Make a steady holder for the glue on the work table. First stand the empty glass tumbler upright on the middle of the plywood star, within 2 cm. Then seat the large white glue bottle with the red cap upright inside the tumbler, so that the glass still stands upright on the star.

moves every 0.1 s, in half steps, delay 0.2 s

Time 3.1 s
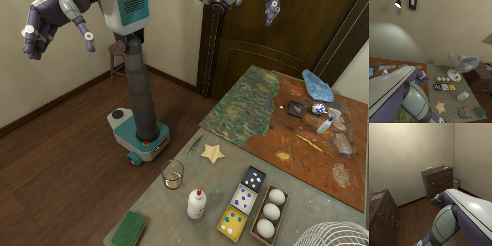C548 R442544340518567428403499475093t515490622i521603619m504605623r487605619l472601598e397464390 L562544411450563441414474544093t515510622i521397619m504395623r487394619l472398598e552563512

hold
R503504500503508492500e486518483
R504512499507520476500e465548459
R507520496512530463500e461558454
R509522494513538456500e471546464 L497498500
R511522497513542456500
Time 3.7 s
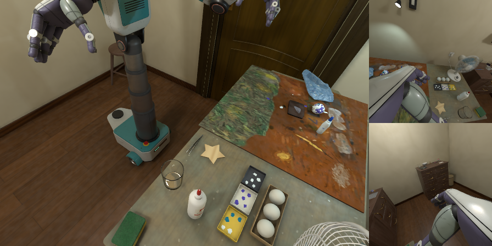C548 R443546340519568429402512485093t515490622i521603619m504605623r487605619l472601598e393469385 L562544411450563441414474544093t515510622i521397619m504395623r487394619l472398598e552563512

R513524499513542456500
R511524497513544456500
R509524494515544458500
R510524496513544459500
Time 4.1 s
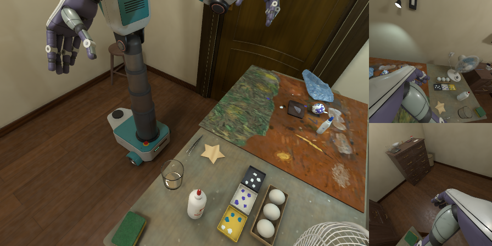C548 R446551339519568429412544518093t515490622i521603619m504605623r487605619l472602598e388478379 L562544412450563441414474544093t515510622i521397619m504395623r487394619l472398598e552563512

R511524497512546461500
R511524497513548462500
R513526496516548462500
R511526494516546462500
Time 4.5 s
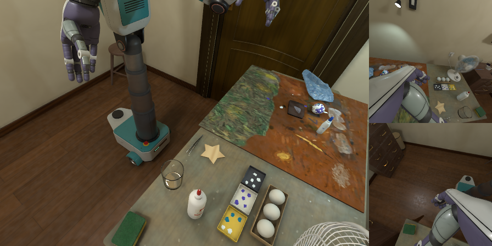C548 R448557338516570430442564550093t515490622i521603619m504605623r487605619l472602598e383487375 L562544411450563441414473544093t515510622i521397619m504395623r487394619l472398598e552563512

R510524496514546463500
R511524497516548465500
R513526496517550466500
R511528494517550466500
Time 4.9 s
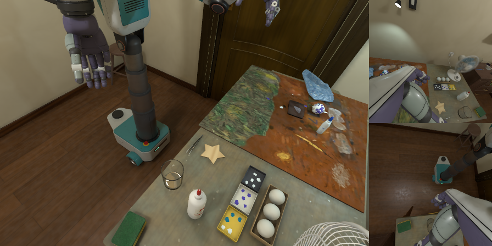C548 R450563337511574434484567572093t515490622i521603619m504605623r487605619l472602598e378497372 L562544411450563441414473544093t515510622i521397619m504395623r487394619l472398598e552563512

R511528494517548466500
R513526496519548468500
R513526496520550469500
R513528493520550469500
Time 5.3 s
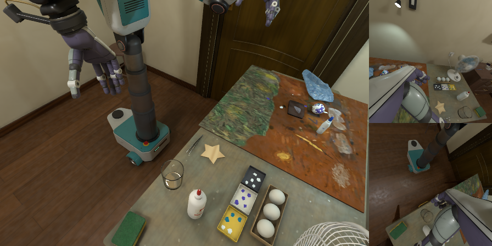C548 R453568336507580440524557579093t515490622i521603619m504605623r487605619l472602598e372509371 L562544411450563441414473544093t515510622i521397619m504395623r487394619l472398598e552563512

R513528493520550469500
R511528494521550470500
R511528494521550470500
R513530493521550470500
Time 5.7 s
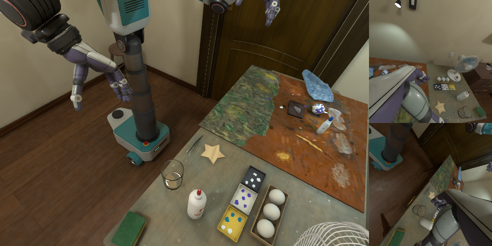C548 R456575335506587451565534568093t515490622i521603619m504605623r487605619l472602598e368510373 L562544411450563441414473544093t515510622i521397619m504395623r487394619l472398598e552563512

R513530493521548470500
R513530493524548471500
R513532493526550472500
R513532493526550472500
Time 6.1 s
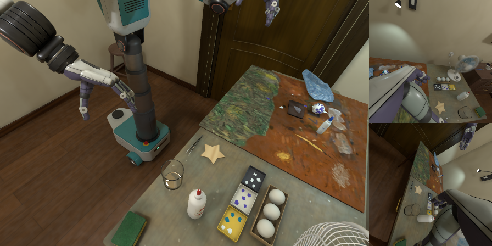C548 R459582334509593464591507541093t515490622i521603619m504605623r487605619l472602598e366509375 L562544411450563441414473544093t515510622i521397619m504395623r487394619l472398598e552563512

R513534493524550473500
R514534492524550473500
R514534494527550473500
R514534494527550473500
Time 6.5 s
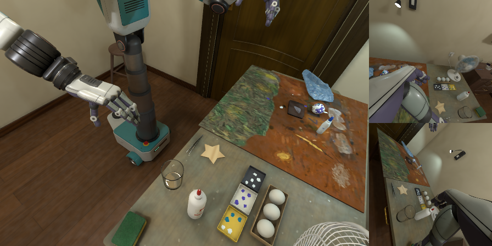C548 R462591332519596479598479497093t515490622i521603619m504605623r487605619l472602598e366510374 L562544411450563441414474544093t515510622i521397619m504395623r487394619l472398598e552563512

R516534493527548473500
R516534493527548473500
R516534493529550475500
R516534493529550475500
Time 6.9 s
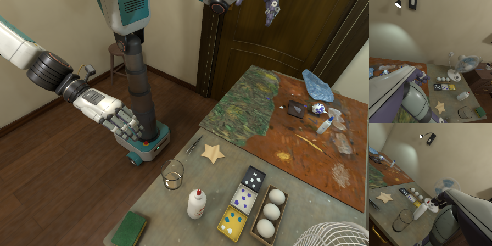C548 R466597332531594488586467460093t515490622i521603619m504605623r487605619l472602598e369512371 L562544411450563441414474544093t515510622i521397619m504395623r487394619l472398598e552563512

R516534493527550476500
R517536494527550476500
R517538494527550476500
R520538495529550475500
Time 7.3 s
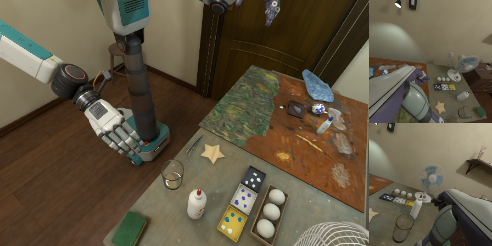C548 R470606330547588494552467421093t515490622i521603619m504605623r487605619l472602598e372522368 L562544411450563441414474544093t515510622i521397619m504395623r487394619l472398598e552563512

R520536495529550475500e504598507
R520538495527550476500e506606514
R520540495527550479500
R524534496524548482500
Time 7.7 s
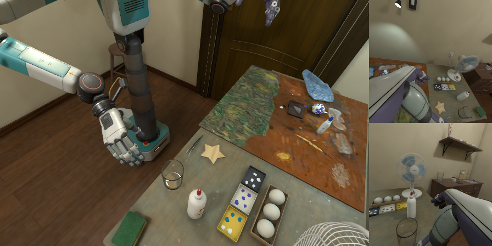C548 R475614328561579491512480403093t515490622i521603619m504605623r487605619l472602598e372541368 L562544411450563441414474544093t515510622i521397619m504395623r487394619l472398598e552563512

R523532497520542483500
R516522499514528489500
R507508499506512494500
hold
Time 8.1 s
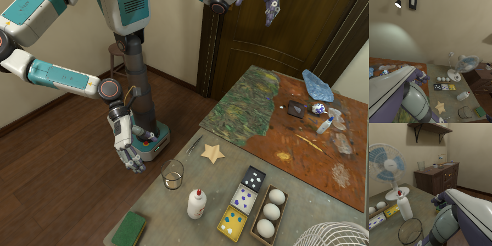C548 R480621327566573484479497402093t515490622i521603619m504605623r487605619l472602598e376563373 L562544411450563441414473544093t515510622i521397619m504395623r487394619l472398598e552563512

hold
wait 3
R497498500
hold
hold
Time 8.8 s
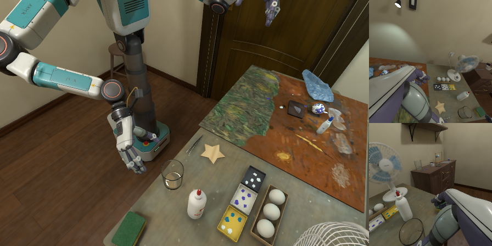C548 R481622327567572482474500403093t515490622i521603619m504605623r487605619l472602598e377567373 L562544411450563441414474544093t515510622i521397619m504395623r487394619l472398598e552563512

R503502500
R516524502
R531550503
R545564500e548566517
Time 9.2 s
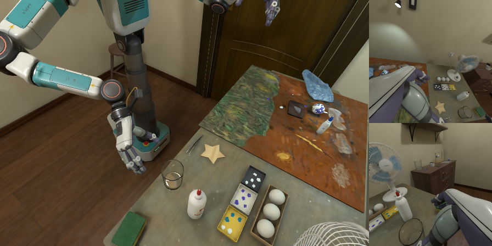C548 R481623327567572482474500403093t515490622i521603619m504605623r487605619l472602598e377567374 L562544411450563441414473544093t515510622i521397619m504395623r487394619l472398598e552563512

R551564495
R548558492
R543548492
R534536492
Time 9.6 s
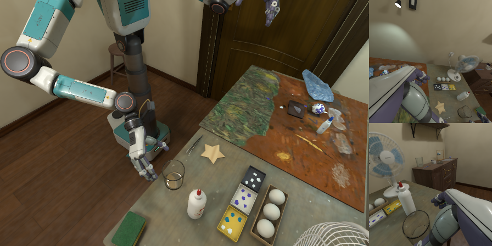C548 R490635326567572482474500403093t515490622i521603619m504605623r487605619l472602598e387580377 L562544411450563441414474544093t515510622i521397619m504395623r487394619l472398598e552563512

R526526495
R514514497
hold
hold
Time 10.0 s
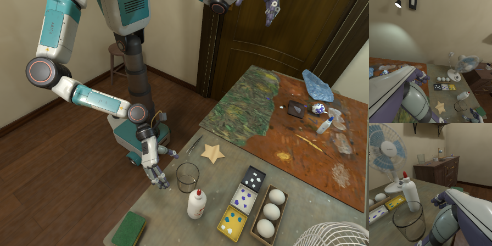C548 R498644325567572482474500403093t515490622i521603619m504605623r487605619l472602598e397588380 L562544411450563441414474544093t515510622i521397619m504395623r487394619l472398598e552563512

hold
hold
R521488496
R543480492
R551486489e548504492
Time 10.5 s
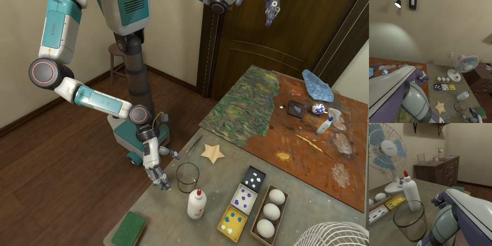C548 R498645324567572482474500403093t515490622i521603619m504605623r487605619l472602598e397588381 L562544411450563441414474544093t515510622i521397619m504395623r487394619l472398598e552563512

R547500491e550506496
R535510493
R524514496
R513510499
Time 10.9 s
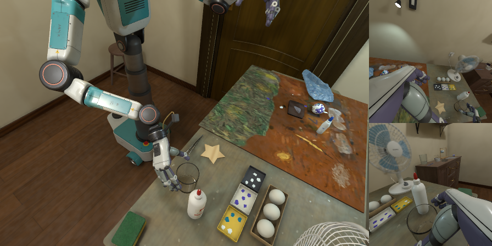C548 R508643322567572482474500403093t515490622i521603619m504605623r487605619l472602598e407590380 L562544411450563441414473544093t515510622i521397619m504395623r487394619l472398598e552563512

hold
hold
hold
Rt500503500i500497501m500497500r500497500l500498501
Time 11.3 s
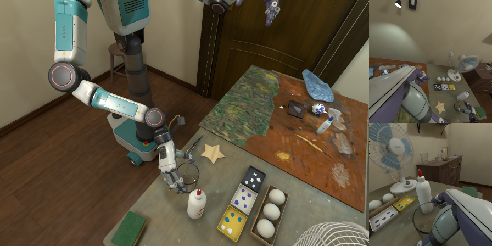C548 R512645322567572482474500403093t515490622i521603619m504605623r487605619l472602598e411591381 L562544411450563441414474544093t515510622i521397619m504395623r487394619l472398598e552563512

Rt500505500i500496501m500495500r500495500l500497502
Ri500496501m500495500
Rt500505500m500495500r500496500
Rt500505500m500495500r500495500l500497501
Rm500495500l500497502
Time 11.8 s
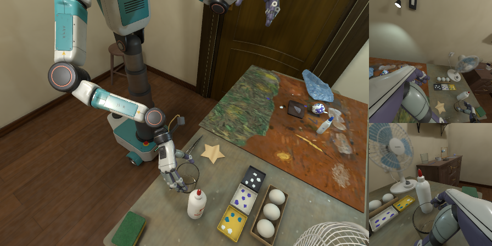C548 R511645322567572482474500403090t515495622i521600620m504600623r488600620l472599600e411591381 L562544411450563441414473544093t515510622i521397619m504395623r487394619l472398598e552563512

Rt500505500m500495500r500496500l500498501
Rt500505500m500495500r500496500l500501500
Rm500495500r500496500l500498501
Rt500504500i500504499m500499500r500496500l500497502
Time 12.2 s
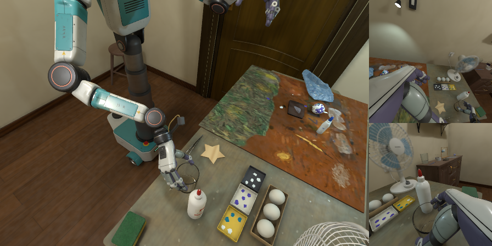C548 R511645322567572482474500403081t515501622i521599620m504594623r488595620l472596601e411591381 L562544411450563441414473544093t515510622i521397619m504395623r487394619l472398598e552563512

Rt500503500m500501500r500496500
Rt500502500i500502500m500499500r500502500
Rt500511500i500495502m500495500r500503500
Rt501521499i500489503m500492500
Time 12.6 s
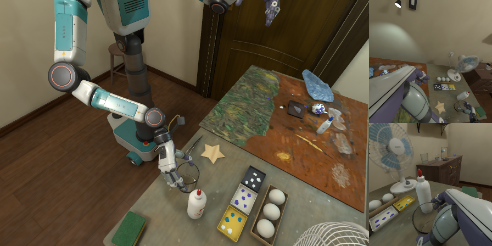C548 R511645322567572482474500403079t515504622i521603619m504594623r488590620l472593603e411591381 L562544411450563441414473544093t515510622i521397619m504395623r487394619l472398598e552563512

Rt501524498i500489503m500492500
Rt501524497i499489502m500489499
Rr500498500l501498501
hold
R499486501i500491502
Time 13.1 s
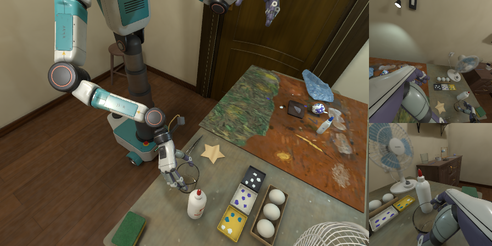C548 R511645322567572482474500403074t515507622i521599620m504593623r488593620l472593603e411591381 L562544411450563441414474544093t515510622i521397619m504395623r487394619l472398598e552563512

R500464503
R510442513
R522430528e502486487
R536440546e517494494
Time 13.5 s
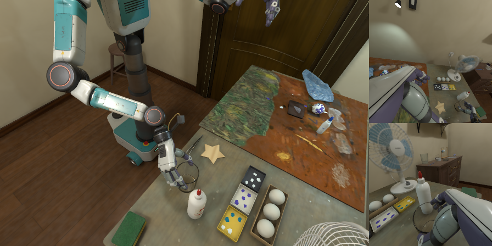C548 R511642322567572482474500403074t515507622i521599620m504593623r488592620l472591604e410590380 L562544411450563441414473544093t515510622i521397619m504395623r487394619l472398598e552563512

R550462563e535510507
R560482576e548524520
R563494578e554528526
R562504577e556526532
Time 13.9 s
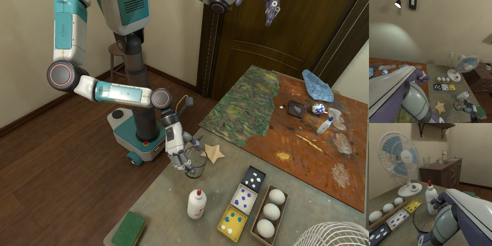C548 R519630331567572482474500403074t514507622i521599620m504593623r488592620l472591604e413590379 L562544411450563441414474544093t515510622i521397619m504395623r487394619l472398598e552563512

R557514573e556524534
R552520564e551522534
R541526553e542518531
R527522536500498500500
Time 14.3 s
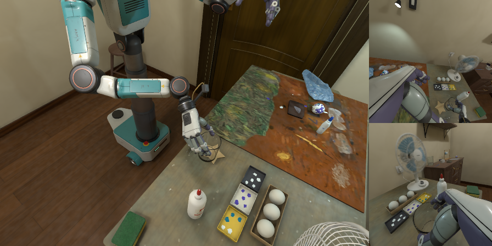C548 R531631346567572482474500403074t514507622i521599620m504593623r488592620l472591604e425596386 L562544411450563441414473544093t515510622i521397619m504395623r487394619l472398598e552563512

R511508514
hold
hold
hold
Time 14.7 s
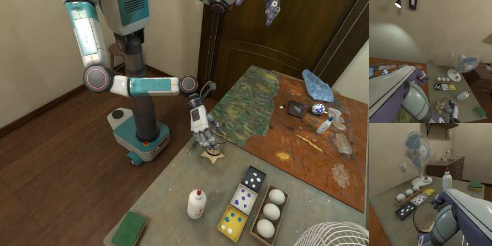C548 R539636356567572482475500403074t514507622i521599620m504593623r488592620l472591604e432598391 L562544411450563441414473544093t515510622i521397619m504395623r487394619l472398598e552563512

R500516503503500506500
R501532504504500510500
R503532503504500507500
R501524501
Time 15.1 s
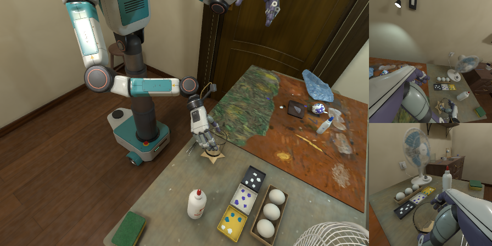C548 R539639356565574483475501403074t514507622i521599620m504593623r488592620l472591604e432598391 L562544411450563441414474544093t515510622i521397619m504395623r487394619l472398598e552563512

R499512501
hold
hold
hold
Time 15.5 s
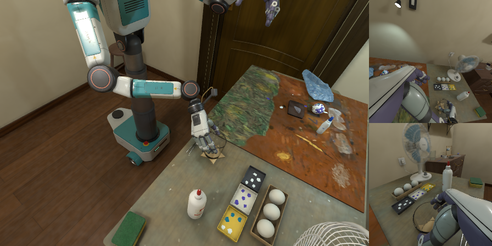C548 R540643356564575484475501403074t515507622i521599620m504593623r488592620l472591604e434599393 L562544411450563441414474544093t515510622i521397619m504395623r487394619l472398598e552563512

R500502500t501511499i500496501m500494500
Rt499500500i500499500m499500500
Rt500499500i500501500m500501500r500501500l500501500
Rm500501500
Rm500501500r500502500l500502499
Rt500499500m500501500r500502500
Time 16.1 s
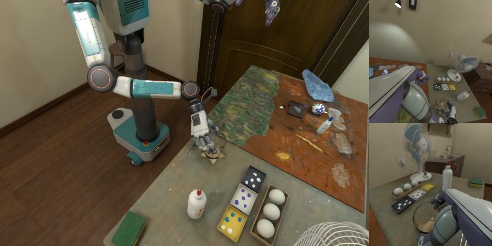C548 R540643356564575484475501403076t514505622i521599620m503594622r488592620l472591604e434599393 L562544411450563441414474544093t515510622i521397619m504395623r487394619l472398598e552563512

Rt500495500i500499500m500505500r500506500l500504498
Rt501487500i500501500m500509500r500509500l499508496
Rt501487500i500502499m500509500l499508496
hold
Ri500502499r500502500
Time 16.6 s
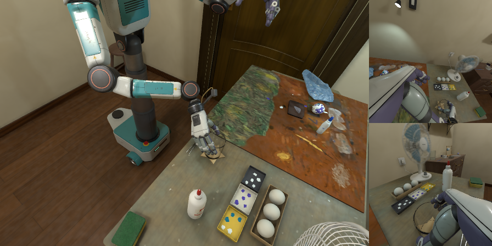C548 R540643356564575484475501403083t514502622i521601620m504598623r488597620l472595602e434599393 L562544411450563441414473544093t515510622i521397619m504395623r487394619l472398598e552563512

Ri500501500r500503500
R489486503
R472464508
R452446505500502500500e454494476
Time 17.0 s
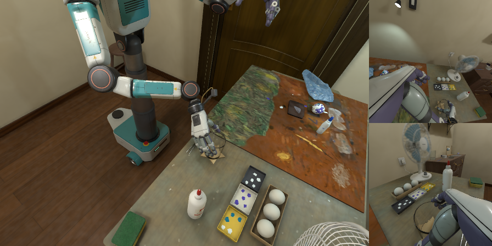C548 R540643356564575484475501403093t515490622i521604619m503605623r487604620l471601599e434599393 L562544411450563441414473544093t515510622i521397619m504395623r487394619l472398598e552563512

R439434498499506499500e445488470
R434434478499510499500
R437446450499514499500
R443460425497518497500
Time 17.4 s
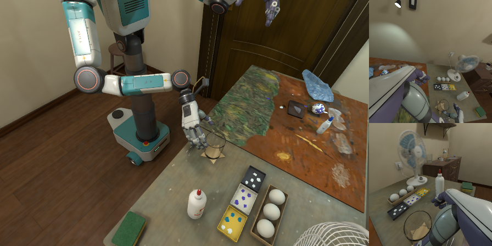C548 R529631357564575482472501404093t515490622i521604619m503605623r487605620l471601599e425598389 L562544411450563441414473544093t515510622i521397619m504395623r487394619l472398598e552563512

R450470412499518496500e468476473
R454476408499518496500e473472470
R454476408496518496500e478474474
R454478408497516497500e479478479
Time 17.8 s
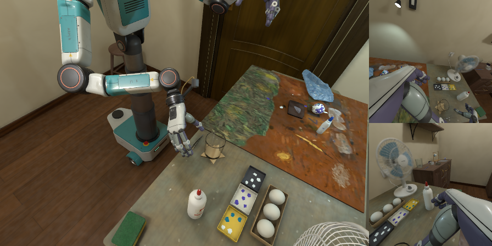C548 R516623339563573473460501408093t515490622i521604619m503605623r487605620l471601599e416594383 L562544411450563441414473544093t515510622i521397619m504395623r487394619l472398598e552563512

R454478408497516497500e483478480
R457478413497516497500e487478482
R463480425497514497500e493482484
R474486447499510499500e496488490
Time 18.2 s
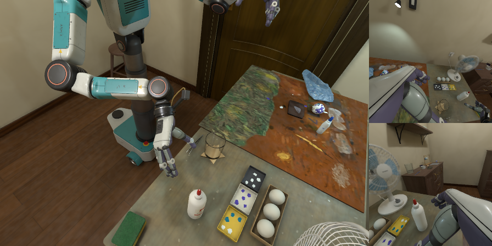C548 R508618321561571465450500413093t515490622i521604619m503605623r487605620l471601599e411588378 L562544411450563441414473544093t515510622i521397619m504395623r487394619l472398598e552563512

R489494477499506499500
hold
R500500503500500500500
R499500501
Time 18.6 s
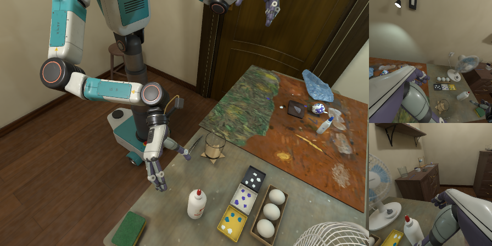C548 R502615309559570459443500418093t515490622i521604619m503605623r487605620l471601599e410586376 L562544411450563441414474544093t515510622i521397619m504395623r487394619l472398598e552563512

hold
R509510494t500504500i500497501m501496500r500497500l500498501
R527530485t500507500i500494502m501492500r500493500l501495503
R541546476t500510500i500491503m500494500r500491500l501493504
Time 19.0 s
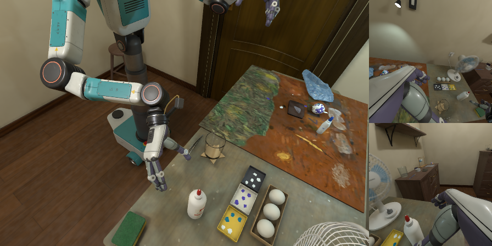C548 R502616309559570459443500418093t515490622i521604619m504605623r487605620l471601599e410586376 L562544411450563441414474544093t515510622i521397619m504395623r487394619l472398598e552563512

R548552469t500504500i500496501m500494500r500496500
R546552469t500504500i500496501m500495500r500497500l500498501
R540546475i500499500m500498500r500497500l500499501
R533538479t500511500i500495501m500498500
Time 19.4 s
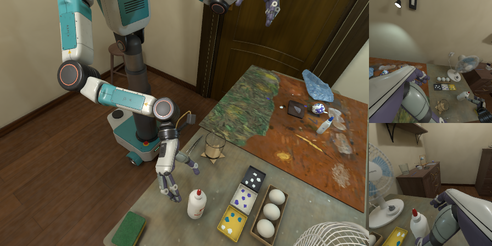C548 R511626303559570460444500417082t515499622i521596621m504597623r488597620l472594602e421588378 L562544411450563441414474544093t515510622i521397619m504395623r487394619l472398598e552563512

R526530483t500501500i500499500r500500499
R516518490i500499500r500500499
R506506497
R500500500r500499500
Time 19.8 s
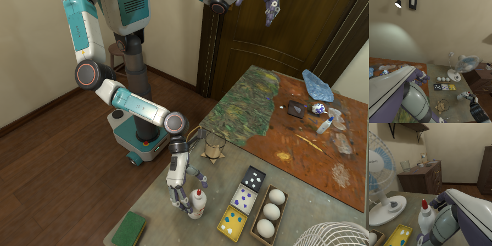C548 R518634299559570460444500417074t515504622i521593622m504594623r488595619l472594602e434588380 L562544411450563441414474544093t515510622i521397619m504395623r487394619l472398598e552563512

hold
hold
Rt500503500i500489501m500496500r500495500l500497501
Rt500505500i500487501m500494500r500494500l500496502
Ri500489501r500494500l500497501
